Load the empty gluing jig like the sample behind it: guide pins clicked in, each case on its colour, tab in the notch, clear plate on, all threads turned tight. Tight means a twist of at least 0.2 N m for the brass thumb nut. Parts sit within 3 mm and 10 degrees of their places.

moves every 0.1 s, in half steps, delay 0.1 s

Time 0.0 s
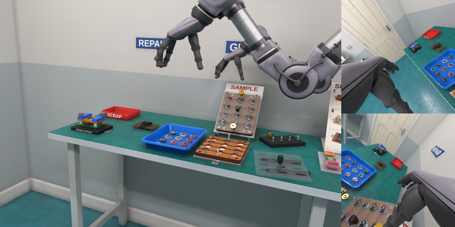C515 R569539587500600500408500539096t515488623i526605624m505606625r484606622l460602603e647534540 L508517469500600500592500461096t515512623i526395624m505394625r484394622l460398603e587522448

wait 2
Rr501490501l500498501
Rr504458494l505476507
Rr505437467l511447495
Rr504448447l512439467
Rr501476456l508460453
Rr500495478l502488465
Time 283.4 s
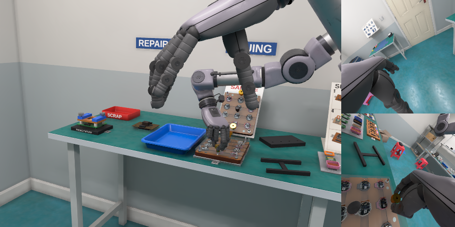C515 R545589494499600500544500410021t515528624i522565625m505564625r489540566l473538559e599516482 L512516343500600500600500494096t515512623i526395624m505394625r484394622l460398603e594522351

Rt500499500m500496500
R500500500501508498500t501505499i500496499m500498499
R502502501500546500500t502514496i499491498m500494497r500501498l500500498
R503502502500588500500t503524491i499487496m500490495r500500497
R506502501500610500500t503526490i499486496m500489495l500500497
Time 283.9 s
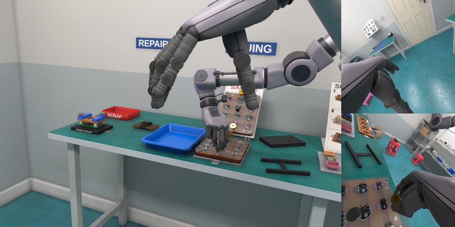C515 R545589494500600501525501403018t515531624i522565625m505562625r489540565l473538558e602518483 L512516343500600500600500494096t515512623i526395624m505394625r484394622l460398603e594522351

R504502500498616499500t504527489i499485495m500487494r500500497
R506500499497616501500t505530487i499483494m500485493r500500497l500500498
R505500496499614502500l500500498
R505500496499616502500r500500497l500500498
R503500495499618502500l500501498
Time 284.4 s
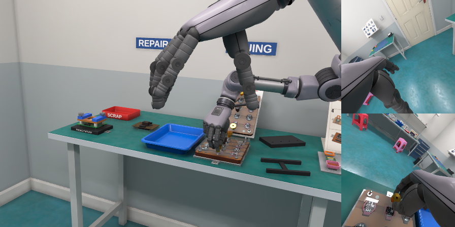C515 R545589494501600501430501429016t514532623i522564625m505561624r489540560l473538555e634531491 L512517343500600500600500494096t515512623i526395624m505394625r484394622l460398603e594522350

R501500494499616502500
R501500494501618503500r500501498l500501498
R499500494502616501500
R499500494502616501500
R498500496502616501500t506530487m500486493r500501499l500501498
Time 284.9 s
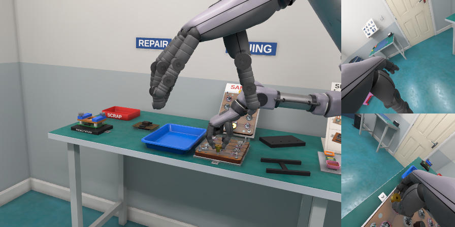C515 R546589494501600499403501524016t514532623i522564625m505561624r488541557l473539552e648539473 L512517343500600500600500494096t515512623i526395624m505394625r484394622l460398603e594522351

R496500495502618501500
R495500497501616498500
R495500497501616498500
R494500499503616499500
R494500499503618499500
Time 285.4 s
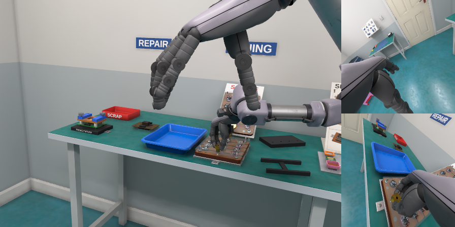C515 R546589493500600499472501596015t514532623i522564625m505561624r488542556l472540551e635539454 L512517343500600500600500494096t515512623i526395624m505394625r484394622l460398603e594522351

R493498500501618498500
R494498501500620500500
R493498503500616500500
R495498504501616498500t505523491i499487496m500490496r500501499
R495498504499616497500t502508498i500496499m500496499r500501500
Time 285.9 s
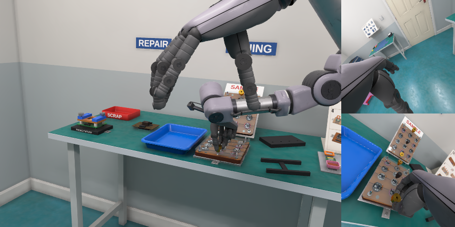C515 R545589493499600500576501565016t513532623i522564625m505561624r488542556l472540551e603524456 L512517343500600500600500494096t515512623i526395624m505394625r484394622l460398603e594522351

R497498505499602497500t500499500i500501500m500501500r500499500
R498498503500526500500r500499501
R498500503500442500500t501499500i500501500
R502502497500392500500m500498499
R501500498500382500500t500498500i500503500m500501499
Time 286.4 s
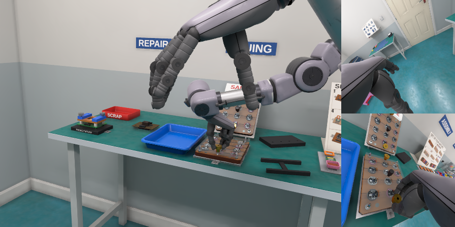C515 R545589493500600500576500565021t514529624i522566625m505564625r488542557l472540551e602524456 L512517343500600500600500494096t515512623i526395624m505394625r484394622l460398603e594522351

R500498500500384500500t500493500i501506500m500506500r500499502l500499502
R500500500500382500500t501492500i501506500m500507500r500499505l500499504
R501500498502382501500t501495500i500503500r500499505l500499504
R502500497502384501500t501499500m500502500r500499506l500499505
R503500499502384501500i500498500r500499505l500499505
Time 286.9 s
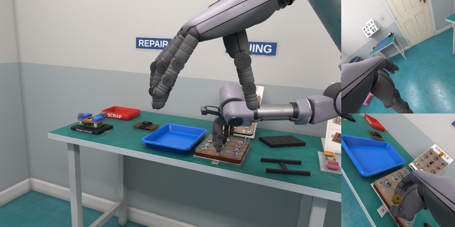C515 R545589493501600499493501600034t514522624i523572625m505571625r489541561l473539554e624536452 L512517343500600500600500494096t515512623i526395624m505394625r484394622l460398603e594522351

R502500501501384503500
R502498501499382502500i500499500
R502498501499384502500
R500498500499384502500m500499501l500500501
R502500501499382502500
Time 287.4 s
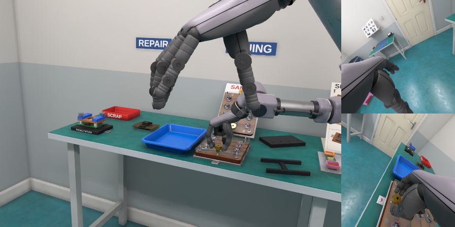C515 R545589493501600500411501545033t515523624i523570625m505571625r489540566l473538559e645540462 L512517343500600500600500494096t515512623i526395624m505394625r484394622l460398603e594522350

R501498503499382502500
R499498502499382502500
R499498502497382501500
R499498502497384501500
R499498502497384501500
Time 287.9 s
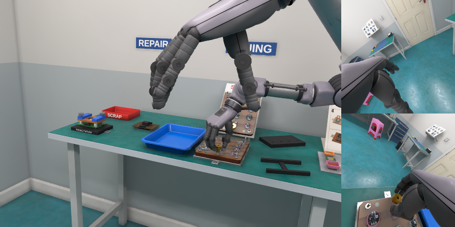C515 R546589494501600501417502445032t515523624i523570625m505570626r489540566l473538560e643535486 L512517343500600500600500494096t515512623i526395624m505394625r484394622l460398603e594522351

R497498501496384500500i500499501m500498500
R496496500497384498500t500503501i500496501m500494500
R496496500498384499500i500495500
R498498499498382499500t500504500i499493499m500494499
R499498497498388499500t500505500i500497500m500499500
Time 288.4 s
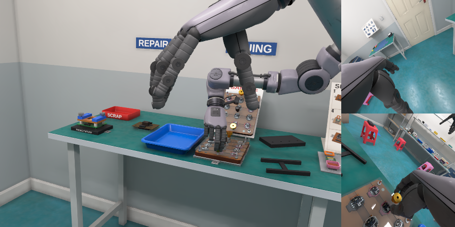C515 R545589494499600501504501400026t515525625i522567626m505565626r489540566l473538560e616525488 L512517343500600500600500494096t515512623i526395624m505394625r484394622l460398603e594522351

R501496498499428497500t500506500i500498500
Rm500501500
R503498502501496498500t501505499i500494499m500497499
Rt502517494i499488497m500489496r500501498l500500498
R498500499500508500500t504529488i499483494m500483493r500500497
